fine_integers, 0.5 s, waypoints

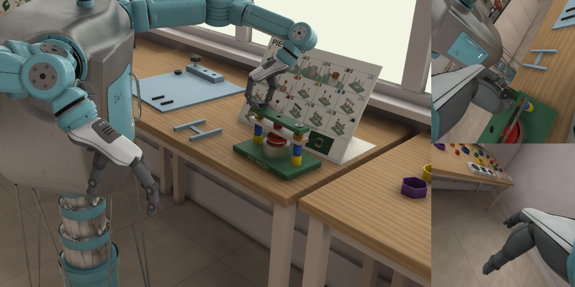R 271 -480 257, 0 0 -100, 96 -29 0, 96, tips 15 -12 123, 21 106 124, 4 106 125. L 473 229 152, -3 -2 -100, 94 34 -3, 19, tips 20 -27 124, 25 -64 126, 4 -60 125. Base. Camera 496 -1176 710, -9 89 -44, 99 11 1
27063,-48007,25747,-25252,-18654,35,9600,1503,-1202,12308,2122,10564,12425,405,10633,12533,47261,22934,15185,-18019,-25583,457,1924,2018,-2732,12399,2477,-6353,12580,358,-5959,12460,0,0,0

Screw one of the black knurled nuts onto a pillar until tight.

27043,-47899,25804,-25258,-18661,42,9600,1500,-1198,12309,2123,10560,12426,403,10630,12534,47290,23043,15191,-17374,-26027,454,476,867,-5927,11101,2055,-4155,11682,484,-4385,11676,5,4,2
